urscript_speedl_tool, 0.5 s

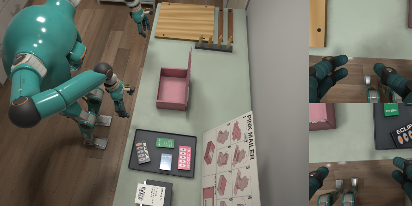R -150 932 550, 27 96 -3, -15 1 -99, 100, tips 0 -60 146, 12 58 147, -12 58 146. L -79 934 1009, 26 97 -4, -16 0 -99, 40, tips 0 29 145, 12 -28 147, -12 -28 146. Base. Camera 1095, -3 86 51, 100 3 0

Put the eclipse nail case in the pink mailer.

speedl(in_tool([0.000, 0.000, 0.000, 0.00, 0.00, 0.00]), a=5) # right
rq_move(51) # right
set_thumb([0.000, 0.000, 0.000]) # right
set_index([0.000, 0.000, 0.000]) # right
set_middle([0.000, 0.000, 0.000]) # right
speedl(in_tool([0.000, 0.000, 0.000, 0.00, 0.00, 0.00]), a=5) # left
rq_move(174) # left
set_thumb([0.000, 0.000, 0.000]) # left
set_index([0.000, 0.000, 0.000]) # left
set_middle([0.000, 0.000, 0.000]) # left
set_base([0.087, -0.039, 0.009])
